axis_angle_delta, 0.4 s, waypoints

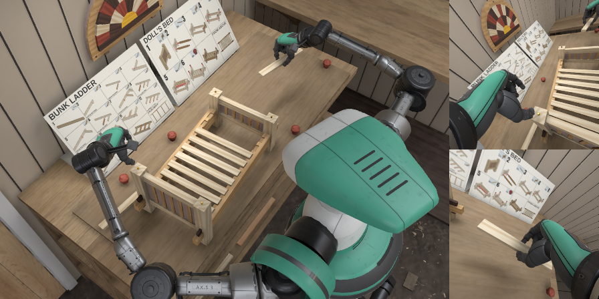R 492 -515 205, 10 6 -99, 98 -20 8, 10, tips 15 29 124, 16 62 126, 7 45 63, -10 42 56, -22 42 51. L 601 139 297, -12 -31 -94, -71 69 -14, 33, tips 15 -13 124, 15 -80 125, 6 -43 74, -10 -41 66, -22 -39 60. Base. Camera -39 560 1320, 34 -46 -82, -81 -59 0

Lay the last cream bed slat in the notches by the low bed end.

right position: 0.1 9.2 1.8; rotation: 0.01 -0.09 1.00 27.0; gripper: 0.0; thumb: 0.1 1.2 -0.3; index: 0.2 -1.2 -0.4; middle: 0.0 -0.1 0.1; ring: 0.0 0.0 0.0; little: 0.0 0.0 0.0
left position: 3.4 5.6 -6.2; rotation: -0.23 0.32 0.92 18.6; gripper: 3.4; thumb: 0.0 0.0 0.0; index: 0.0 0.0 0.0; middle: 0.0 0.0 0.0; ring: 0.0 0.0 0.0; little: 0.0 0.1 -0.1
base: 0.0 0.0 0.0
